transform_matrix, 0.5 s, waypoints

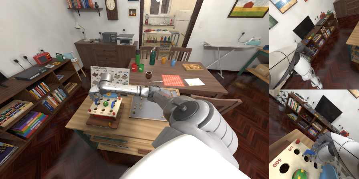R 688 -154 162, 5 3 -100, 74 67 5, 9, tips 17 39 134, 25 65 135, 6 64 135, -12 41 66. L 353 420 492, -1 0 -100, -97 -26 1, 104, tips 9 10 133, 25 -112 135, 6 -113 135, -11 -113 131. Base. Head -42 42. Camera 116 -55 719, 55 -50 -67, -67 -74 0
right matrix: -0.672 0.739 0.046 0.688 0.741 0.671 0.028 -0.154 -0.010 0.053 -0.999 0.162; gripper: 0.009; thumb: 0.017 0.039 0.134; index: 0.025 0.065 0.135; middle: 0.006 0.064 0.135; ring: -0.012 0.041 0.066
left matrix: 0.257 -0.966 -0.006 0.353 -0.966 -0.257 -0.001 0.420 0.000 0.006 -1.000 0.492; gripper: 0.104; thumb: 0.009 0.010 0.133; index: 0.025 -0.112 0.135; middle: 0.006 -0.113 0.135; ring: -0.011 -0.113 0.131
base: 0.000 0.000 0.000
head: -0.733 0.734

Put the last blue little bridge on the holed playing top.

right matrix: -0.671 0.740 0.046 0.687 0.741 0.671 0.028 -0.155 -0.010 0.053 -0.999 0.154; gripper: 0.000; thumb: 0.018 0.054 0.129; index: 0.025 0.059 0.133; middle: 0.006 0.057 0.132
left matrix: 0.251 -0.968 -0.005 0.353 -0.968 -0.251 0.000 0.419 -0.001 0.005 -1.000 0.492
base: 0.000 0.000 0.001
